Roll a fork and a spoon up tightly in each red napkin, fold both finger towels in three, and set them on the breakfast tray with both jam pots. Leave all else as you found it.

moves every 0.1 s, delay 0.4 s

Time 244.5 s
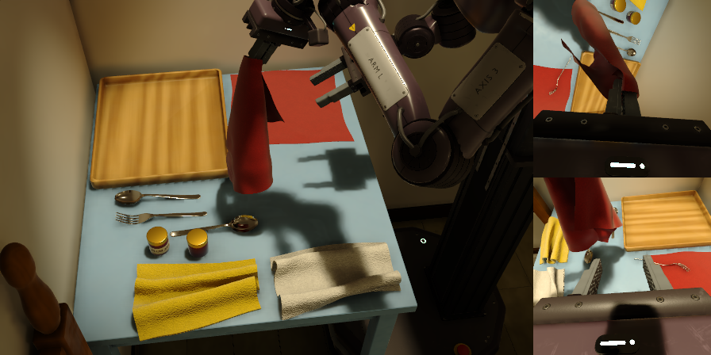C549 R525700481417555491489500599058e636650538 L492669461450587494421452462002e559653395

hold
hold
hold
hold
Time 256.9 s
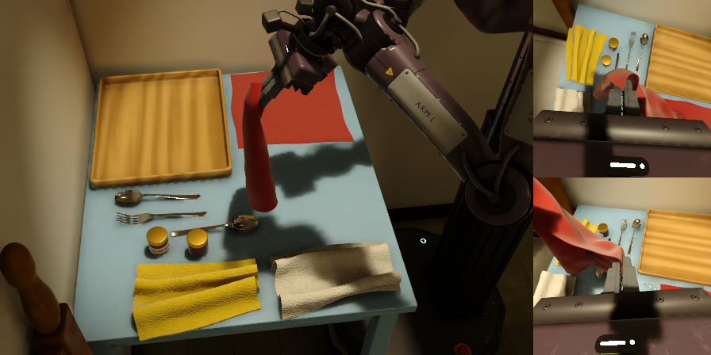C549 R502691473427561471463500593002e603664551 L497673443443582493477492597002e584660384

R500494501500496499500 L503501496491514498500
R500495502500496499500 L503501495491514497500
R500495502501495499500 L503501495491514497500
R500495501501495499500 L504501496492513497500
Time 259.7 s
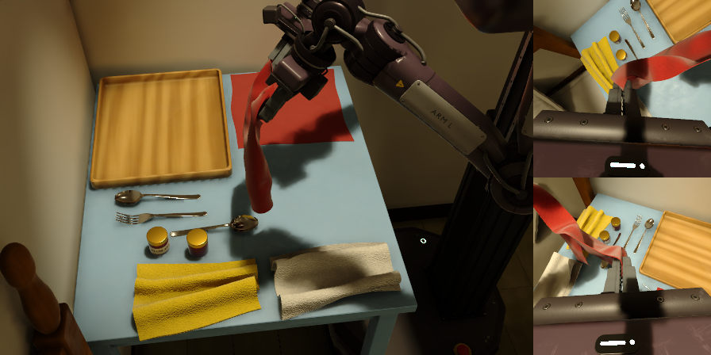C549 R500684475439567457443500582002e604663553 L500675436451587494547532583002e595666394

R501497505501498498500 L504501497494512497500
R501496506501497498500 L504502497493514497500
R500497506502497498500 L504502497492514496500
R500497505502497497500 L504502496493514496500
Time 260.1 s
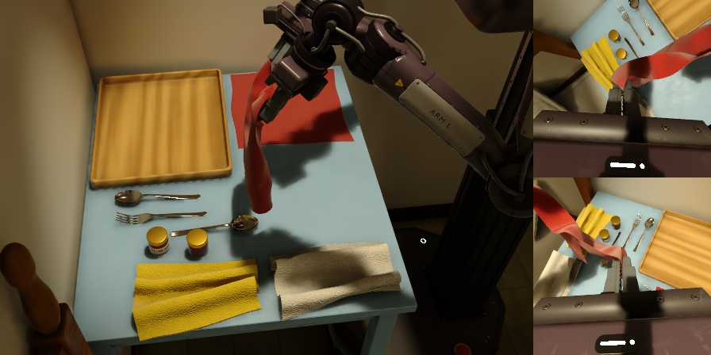C549 R500684476440568458442500581002e604664552 L500675436452587494551534579002e595666393

R500498505502497497500 L503502497493514497500
R501498505502497498500 L504502497493514497500
R501498505502497498500 L504501497493515497500
R501498505502497498500 L504500497494515497500
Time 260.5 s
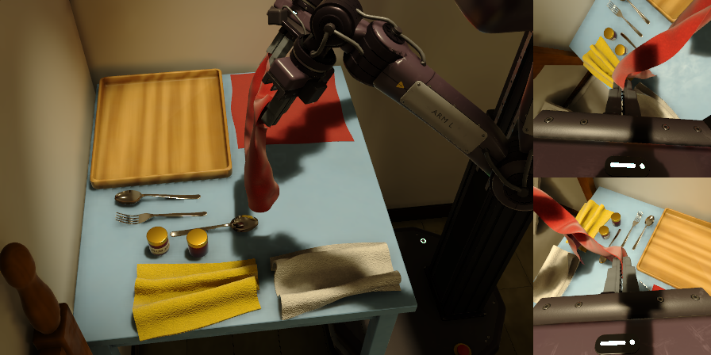C549 R500683478444571457439500579002e604665546 L502676434455589494568538563002e597667398

R501498505502497498500 L504500498494515497500
R501499505502497497500e480504485 L503501498494515498500
R500498504502497498500e475503499 L503501498494514498500
R499497503502497498500e469500526 L504501498494514497500
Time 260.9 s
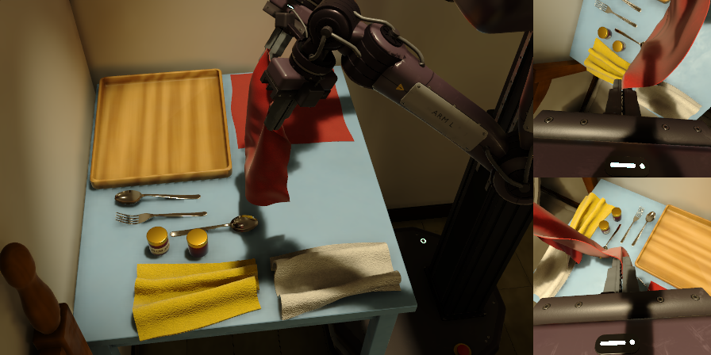C549 R499682480448573457436500577002e601668537 L502677433458591495580539545002e599668402

R500499505502497498500e465495545 L504501498494515497500
R501500507502497497500e467492544 L503501499494515498500
R502499506501497497500e472490535 L504500500494515498500
R501498504501497498500e475488530 L504500498495514498500
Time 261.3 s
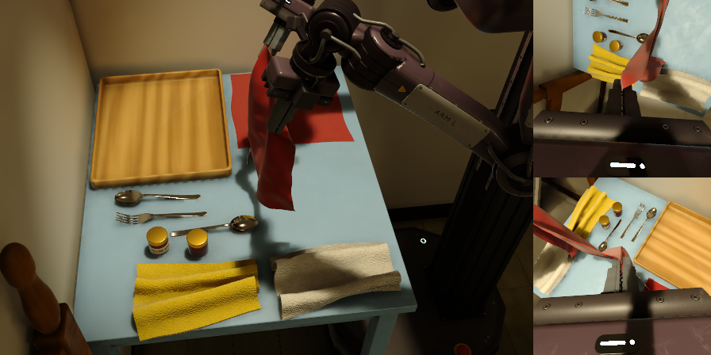C549 R499681483452576457432499574002e593669533 L504678432461592496590539519002e600669406

R501499503502497498500e478488526 L504500497495513498500
R501499502e483490519 L503500497496511498500
R501499502501499499500e490493511 L502500498497508499500
Re495497505 L502500499
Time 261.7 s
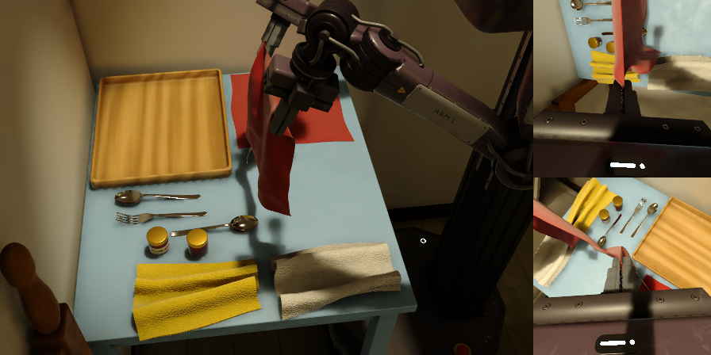C549 R499681485457579457429500571002e580666550 L505678431464593496593536495002e601669410

hold
hold
hold
hold
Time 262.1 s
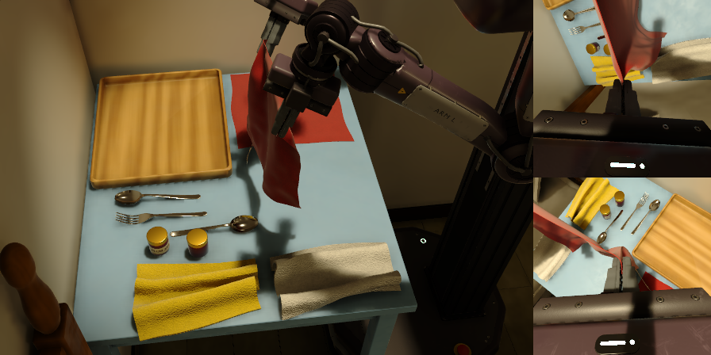C549 R499680486460581457427500569002e573662559 L505679431466594496592533477002e601669413

hold
hold
hold
hold
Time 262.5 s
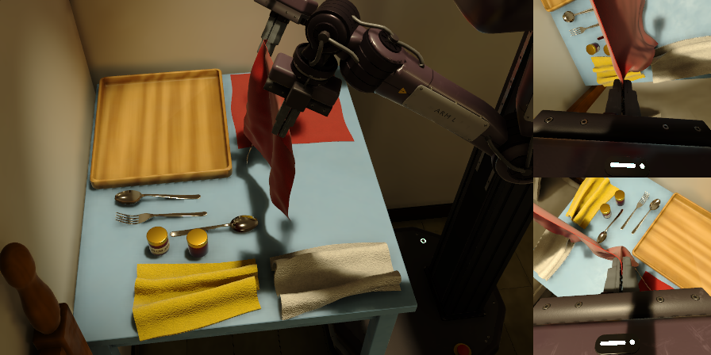C549 R499680486460581457427500569002e573661559 L506679431466594496592533476002e602669413

hold
hold
hold
hold
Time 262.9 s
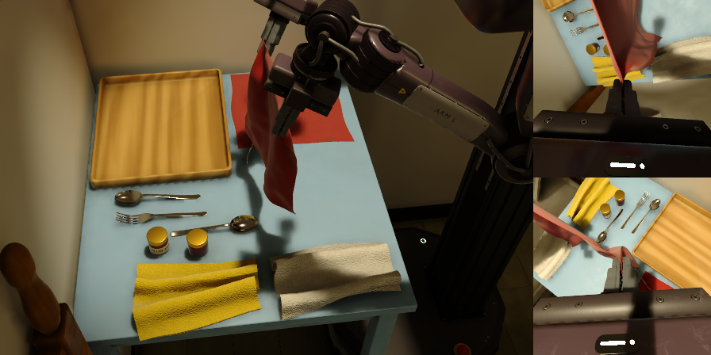C549 R499680486460581457427500569002e573661559 L506679431466594496592532476002e602669413

hold
hold
hold
hold
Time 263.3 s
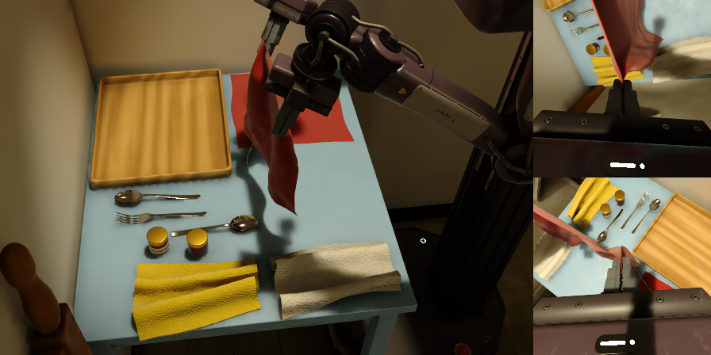C549 R499680486460581457427500569002e573661559 L506679431466594496592533476002e602669413

hold
hold
hold
hold
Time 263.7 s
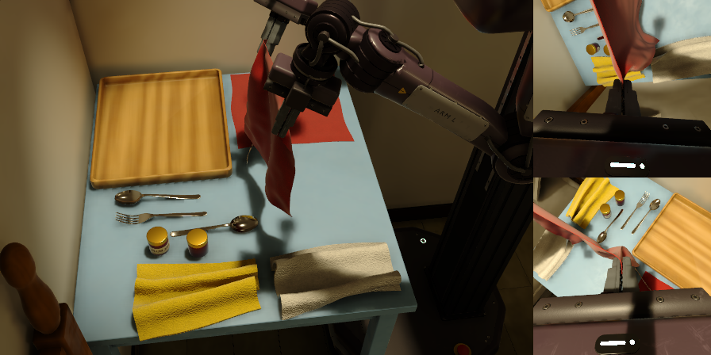C549 R499680486460581457427500569002e573661559 L506679431466594496592533476002e602669413

hold
hold
hold
R502503501504499500500e493497504 L502505499501499500500
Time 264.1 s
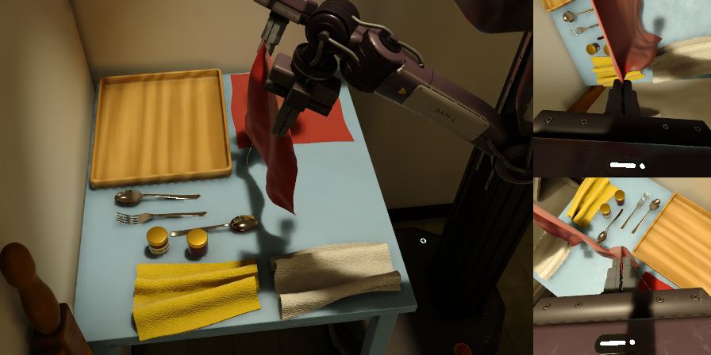C549 R499680486460581457427500569002e573661559 L506679431466594496592533476002e602669413

R503508502508498501500e486492508 L503513500501498500500
R504512502511497501500e481488512 L504520501501497500500
R506516502514496501500e475485514 L506524501501496500500
R509518503515495502500e475484512 L507526501502496500500
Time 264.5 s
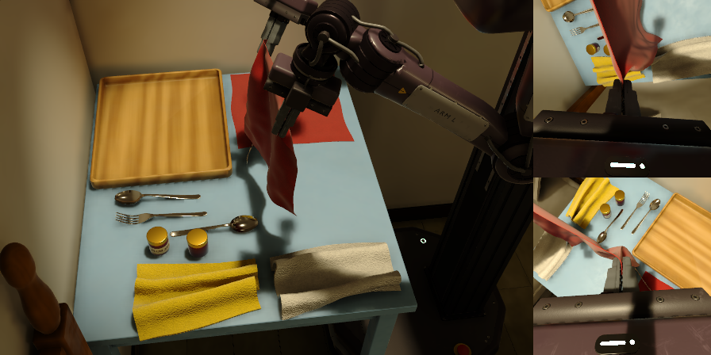C549 R499681486460582458427500568002e573661559 L506679431466594496592533476002e602669413

R510520504514494502500e479487509 L509526502502496501500
R511520503512493501500e484489507 L510525503502496501500
R513521503511491501500e489489506 L512524503501496500500
R514522503510490501500e493490507 L513523503501496501500
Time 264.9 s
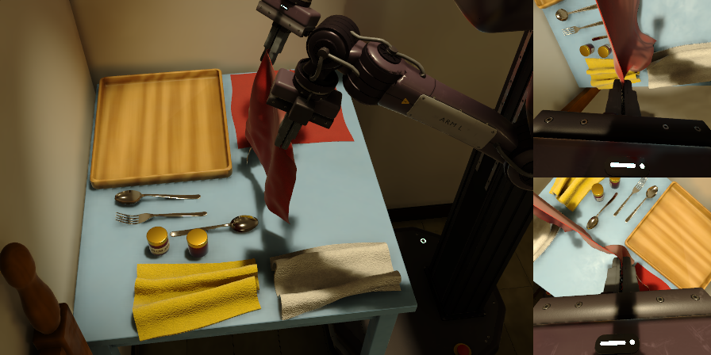C549 R501687487461587472424486563002e565656564 L507688431466594496593532481002e605669408

R514522503509490501500e499494507 L515523503502496501500
R516523504508489501500e505495508 L517522503502497501500
R518525506508488500500e506494511 L518521506501497501500
R518525511507489501500e504490514 L520519507501497502500
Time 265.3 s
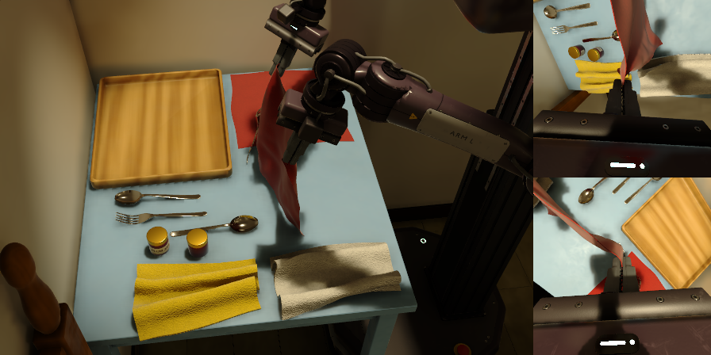C549 R506697489462591483417474550002e558651568 L511699433466594495593533487002e610667401

R501500505499500500500 L501498505499500500500 B500500500
R503502506
L497495505
hold
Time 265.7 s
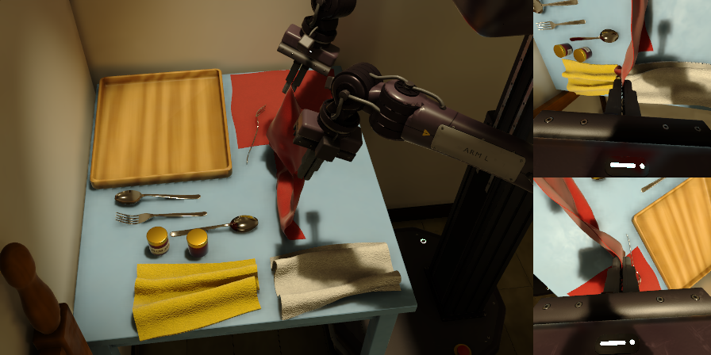C549 R512706487463592488411469534002e559649571 L517708432465593496593535493002e614663389

hold
R501500504
R502500501
R503500496
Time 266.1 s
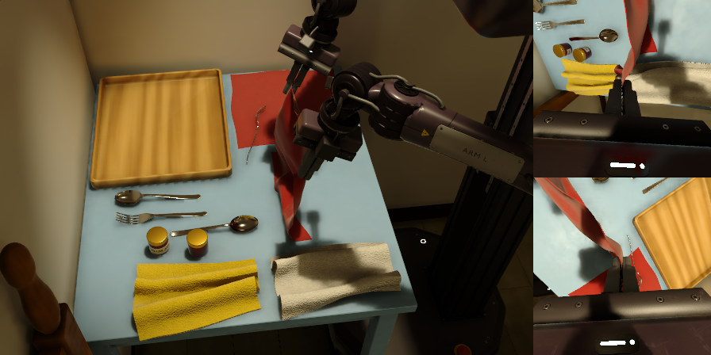C549 R512705487464592487411470534002e559648572 L518708432465594496594535493002e613663388

R501501494
R500500494
hold
hold
